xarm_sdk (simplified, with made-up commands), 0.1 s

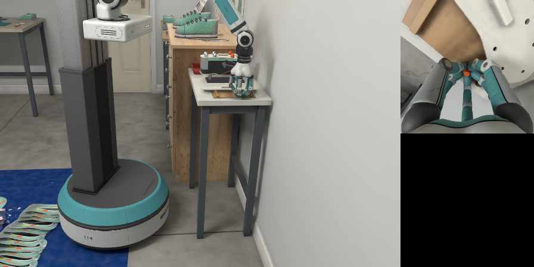R 662 47 837, 0 0 -100, 97 25 0, 15, tips 0 -16 146, 14 -5 145, 9 13 145, -9 13 145, -15 -5 145. Camera 830 -1531 1379, -20 88 -43, 97 23 3
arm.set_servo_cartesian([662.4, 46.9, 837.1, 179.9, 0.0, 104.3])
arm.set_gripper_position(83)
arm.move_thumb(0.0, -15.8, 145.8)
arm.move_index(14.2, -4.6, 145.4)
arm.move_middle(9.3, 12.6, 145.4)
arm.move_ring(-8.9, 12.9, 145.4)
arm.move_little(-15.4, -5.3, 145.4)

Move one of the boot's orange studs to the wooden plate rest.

arm.set_servo_cartesian([662.6, 47.3, 835.6, 179.8, 0.0, 104.3])
arm.set_gripper_position(88)
arm.move_thumb(0.0, -16.6, 145.5)
arm.move_index(13.9, -4.5, 143.9)
arm.move_middle(9.2, 13.3, 145.0)
arm.move_ring(-8.5, 13.7, 145.0)
arm.move_little(-16.1, -5.0, 145.1)
